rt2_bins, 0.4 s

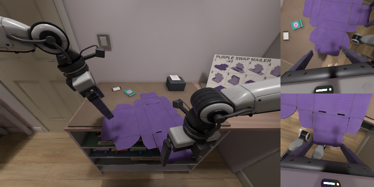R 304 -142 37, -3 0 -100, 22 -98 -1, 122. L 448 161 163, 18 -20 -96, -84 -55 -4, 128. Base. Camera 157 2 435, 81 2 -59, 3 -100 0

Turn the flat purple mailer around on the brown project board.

0 127 174 120 125 123 84 23 128 128 128 128 128 128 0 128 128 128
